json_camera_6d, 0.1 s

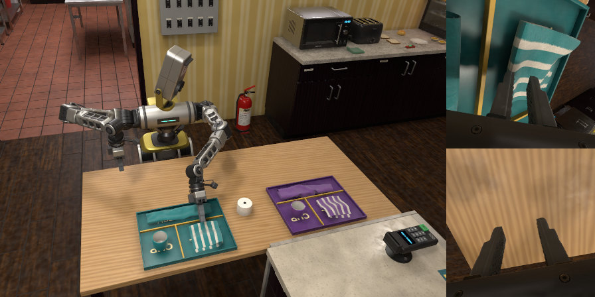R -471 77 1607, -4 81 58, 30 56 -77, 40. L -90 304 1505, 17 98 -7, 25 -12 -96, 17. Base. Camera 1178, 4 -81 -58
{"right": {"position": [-0.471, 0.077, 1.607], "rotation": [0.954, -0.145, 0.264, 0.299, 0.564, -0.770], "gripper": 0.040}, "left": {"position": [-0.090, 0.304, 1.505], "rotation": [0.954, -0.144, 0.264, 0.249, -0.115, -0.962], "gripper": 0.017}, "base": [0.000, 0.000, 0.000]}

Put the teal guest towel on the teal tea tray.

{"right": {"position": [-0.471, 0.078, 1.607], "rotation": [0.954, -0.145, 0.264, 0.299, 0.565, -0.769], "gripper": 0.040}, "left": {"position": [-0.092, 0.288, 1.507], "rotation": [0.951, -0.146, 0.271, 0.257, -0.112, -0.960], "gripper": 0.027}, "base": [0.000, 0.000, 0.000]}
